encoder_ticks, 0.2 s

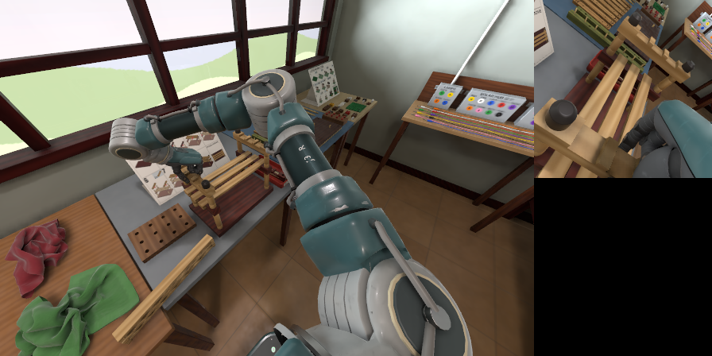R joints 106 26 -114 83 82 -102 137, 600 -169 252, 0 1 -100, 10 -100 -1, 15, tips 15 25 124, 15 65 125, 6 45 62, -10 42 56, -22 42 51. Torso joints 724. Base. Camera 115 -58 669, 53 -48 -70, -67 -74 0
3259,2346,746,2997,2980,886,3605,15,15,25,124,15,65,125,6,45,62,-10,42,56,-22,42,51,724,0,0,2048

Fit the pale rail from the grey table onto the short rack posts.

3258,2346,746,2997,2979,886,3604,10,16,25,124,15,64,125,6,44,63,-11,42,57,-22,42,51,724,0,0,2048
